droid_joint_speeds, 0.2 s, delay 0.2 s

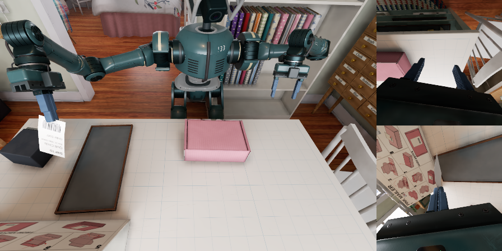R joints 82 63 -32 74 76 -100 -81, 536 -490 242, 58 15 -80, -81 13 -57, 0. L joints 119 79 -85 133 102 -98 38, 346 294 156, 34 -2 -94, 28 96 8, 70. Torso joints 266. Base. Camera 892 -151 584, -67 7 -74, 7 100 3

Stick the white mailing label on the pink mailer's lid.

[0.05, -0.40, -0.16, 0.41, -0.27, -0.03, 0.62, 1.00, -0.04, 0.21, 0.03, -0.16, 0.00, -0.13, 0.03, 0.36, 0.000, 0.000, 0.000, 0.00]
